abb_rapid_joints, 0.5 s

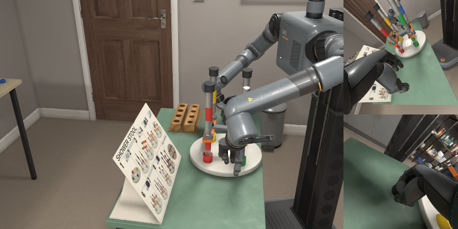R joints 2 54 -37 116 78 -87 -101, 295 -217 30, 0 0 -100, -77 63 0, 30, tips 16 24 123, 26 71 125, 6 70 124, -13 40 63. L joints 78 92 -98 92 145 -65 -96, 481 402 232, 0 0 -100, -1 100 0, 49, tips 17 -14 123, 27 -80 125, 6 -80 124, -13 -40 67. Torso joints 719. Base. Camera 801 1314 916, -12 -88 -46, -99 15 -3
T_ROB_R: MoveAbsJ [1.8,53.8,-37.4,115.9,78.4,-86.8,-101.0], vmax, fine, tool0;
T_ROB_R: g_MoveTo 30.2;
T_ROB_R: Set_thumb [16.1,23.9,123.0];
T_ROB_R: Set_index [25.7,71.3,124.6];
T_ROB_R: Set_middle [5.6,69.9,124.4];
T_ROB_R: Set_ring [-13.2,40.5,63.3];
T_ROB_L: MoveAbsJ [78.0,92.5,-98.0,91.6,144.7,-65.0,-96.2], vmax, fine, tool0;
T_ROB_L: g_MoveTo 49.4;
T_ROB_L: Set_thumb [16.9,-14.0,123.3];
T_ROB_L: Set_index [26.5,-79.8,124.7];
T_ROB_L: Set_middle [5.6,-79.9,124.4];
T_ROB_L: Set_ring [-13.1,-40.2,66.8];
Set_torso [718.6];
Set_base [0.0,0.0,0.0];

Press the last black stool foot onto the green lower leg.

T_ROB_R: MoveAbsJ [0.3,61.6,-24.4,131.4,90.1,-93.0,-89.8], vmax, fine, tool0;
T_ROB_R: g_MoveTo 15.5;
T_ROB_R: Set_thumb [20.5,55.7,112.1];
T_ROB_R: Set_index [23.7,52.1,119.7];
T_ROB_R: Set_middle [5.6,52.9,118.4];
T_ROB_R: Set_ring [-13.2,40.5,58.2];
T_ROB_L: MoveAbsJ [78.0,92.4,-98.0,91.5,144.7,-65.0,-96.2], vmax, fine, tool0;
T_ROB_L: g_MoveTo 49.0;
T_ROB_L: Set_thumb [16.8,-14.3,123.3];
T_ROB_L: Set_index [26.7,-80.0,124.7];
T_ROB_L: Set_middle [5.6,-79.8,124.4];
T_ROB_L: Set_ring [-13.3,-40.2,66.2];
